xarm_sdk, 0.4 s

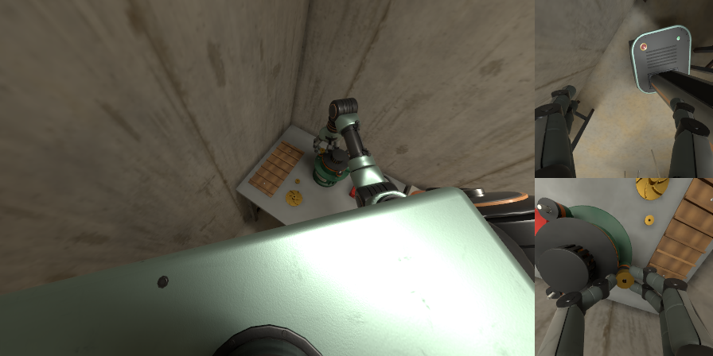R 508 -367 195, 0 0 -100, 41 91 0, 14, tips 0 -17 145, 12 15 147, -12 14 146. L 71 275 53, 0 0 -100, -27 -96 0, 126, tips 0 75 146, 12 -74 147, -12 -74 147. Base. Camera 113 -15 867, 42 -10 -90, -23 -97 0
right.set_servo_cartesian([507.7, -366.8, 195.1, 179.9, 0.2, 155.8])
right.set_gripper_position(96)
right.move_thumb(0.0, -16.9, 144.7)
right.move_index(11.5, 15.0, 146.7)
right.move_middle(-11.5, 13.9, 146.3)
left.set_servo_cartesian([70.5, 274.9, 53.3, -179.9, 0.1, -15.6])
left.set_gripper_position(850)
left.move_thumb(0.0, 75.0, 145.5)
left.move_index(11.5, -73.6, 146.7)
left.move_middle(-11.5, -73.9, 146.8)
base.move(0.0, 0.0, 0.0)

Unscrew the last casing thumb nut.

right.set_servo_cartesian([509.3, -366.9, 196.1, 180.0, 0.2, 209.6])
right.set_gripper_position(0)
right.move_thumb(0.0, -2.7, 138.7)
right.move_index(11.5, 1.9, 141.5)
right.move_middle(-11.5, 1.4, 141.4)
left.set_servo_cartesian([70.2, 274.8, 53.4, -179.9, 0.0, -15.6])
left.move_thumb(0.0, 75.2, 145.4)
left.move_index(11.5, -74.1, 146.5)
left.move_middle(-11.5, -74.0, 146.7)
